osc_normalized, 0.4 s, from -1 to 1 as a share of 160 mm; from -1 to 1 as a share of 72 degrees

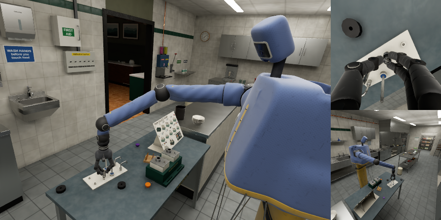R 913 -10 81, 0 0 -100, 84 54 0, 8, tips 0 -17 176, 15 16 178, -15 13 178. Base. Camera 250 842 921, 28 -90 -34, -94 -32 8

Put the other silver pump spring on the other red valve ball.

[-0.383, -0.084, 0.222, 0.000, 0.000, 0.000, 1.00, 0.000, 0.000, 0.000, 0.000, 0.000, 0.000, 0.000, 0.000, 0.000, 0.000, 0.000, 0.000]
